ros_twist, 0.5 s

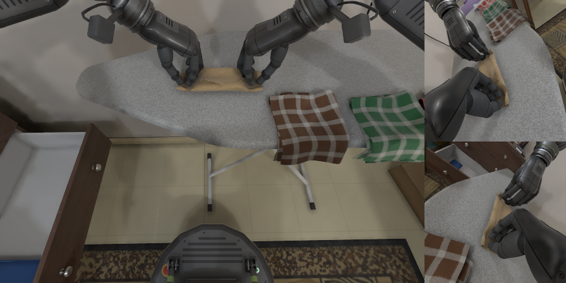R 504 -100 901, 1 1 -100, 9 100 1, 4, tips 15 38 125, 21 56 125, 4 58 126, -13 56 121, -28 58 110. L 508 63 896, 0 0 -100, -10 100 0, 3, tips 15 -38 124, 21 -56 125, 3 -56 126, -13 -57 121, -28 -58 109. Base. Head 0 49. Camera 178 0 1207, 48 0 -88, 0 -100 0

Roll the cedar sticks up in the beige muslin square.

right_twist: {linear: {x: 0.000, y: -0.010, z: -0.002}, angular: {x: 0.00, y: 0.00, z: 0.00}}
right_gripper: {position: 0.004}
right_thumb: {thumb_x: 0.000, thumb_y: 0.000, thumb_z: 0.000}
right_index: {index_x: 0.000, index_y: 0.000, index_z: 0.000}
right_middle: {middle_x: 0.000, middle_y: -0.005, middle_z: -0.002}
right_ring: {ring_x: 0.000, ring_y: 0.000, ring_z: 0.000}
right_little: {little_x: 0.000, little_y: 0.000, little_z: 0.000}
left_twist: {linear: {x: 0.000, y: 0.010, z: -0.003}, angular: {x: 0.00, y: 0.00, z: 0.00}}
left_gripper: {position: 0.003}
left_thumb: {thumb_x: 0.000, thumb_y: 0.000, thumb_z: 0.000}
left_index: {index_x: 0.000, index_y: 0.000, index_z: 0.000}
left_middle: {middle_x: 0.002, middle_y: 0.000, middle_z: -0.002}
left_ring: {ring_x: 0.000, ring_y: 0.000, ring_z: 0.000}
left_little: {little_x: 0.000, little_y: 0.000, little_z: 0.000}
cmd_vel: {linear: {x: 0.000, y: 0.000}, angular: {z: 0.000}}
head: {pan: 0.00, tilt: 0.00}
